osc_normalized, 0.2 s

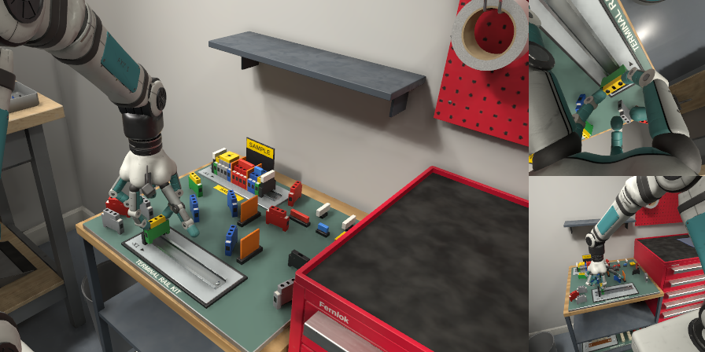R 514 238 87, 0 0 -100, 8 100 0, 104, tips 0 -126 121, 25 -10 148, 16 22 108, -16 22 108, -24 -9 148. Base. Camera 4 -411 650, 70 51 -50, 61 -80 3

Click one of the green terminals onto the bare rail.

[0.013, 0.014, -0.043, 0.019, -0.001, -0.014, -0.31, 0.000, 0.000, 0.000, 0.000, 0.000, 0.000, 0.000, 0.000, 0.000, 0.000, 0.000, 0.000, 0.000, 0.000, 0.000, 0.000, 0.000, 0.000]
